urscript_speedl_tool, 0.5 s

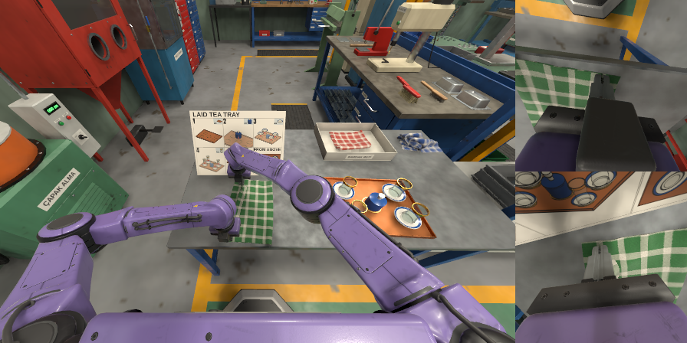R -76 649 483, 0 99 16, 100 1 -6, 2. L -106 652 228, 0 100 1, -100 0 6, 3. Base. Head 0 50. Camera 1467, 0 77 64, 100 0 0

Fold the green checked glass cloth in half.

speedl(in_tool([-0.033, -0.009, -0.004, 0.01, 0.01, -0.05]), a=5) # right
rq_move(244) # right
speedl(in_tool([0.034, -0.007, 0.001, 0.00, 0.00, -0.07]), a=5) # left
rq_move(244) # left
set_base([0.000, 0.000, 0.000])
set_head([0.00, 0.00])
